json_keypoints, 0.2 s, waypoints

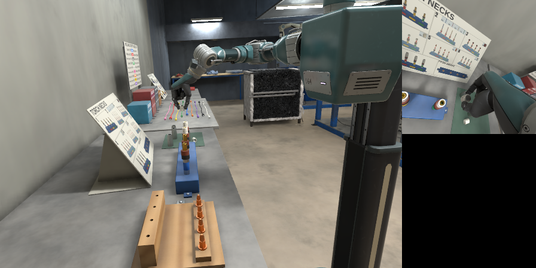R 479 -348 1002, 2 0 -100, 94 -33 1, 7, tips 15 30 125, 16 60 126, 6 44 68, -10 41 61, -22 40 54. Base. Camera 471 667 1180, -6 -96 -29, -100 8 -5
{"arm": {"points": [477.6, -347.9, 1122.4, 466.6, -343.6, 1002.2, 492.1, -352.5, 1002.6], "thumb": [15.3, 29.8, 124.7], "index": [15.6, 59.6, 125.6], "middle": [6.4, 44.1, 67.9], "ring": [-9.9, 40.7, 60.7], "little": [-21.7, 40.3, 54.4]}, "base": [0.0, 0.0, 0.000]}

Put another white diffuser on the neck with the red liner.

{"arm": {"points": [476.9, -287.2, 1121.7, 468.7, -283.7, 1001.6, 488.2, -288.3, 1001.8], "thumb": [15.2, 37.4, 122.7], "index": [16.1, 53.0, 123.7], "middle": [6.3, 44.0, 67.6], "ring": [-10.1, 40.2, 61.5], "little": [-21.4, 40.3, 54.2]}, "base": [0.1, 0.0, 0.000]}
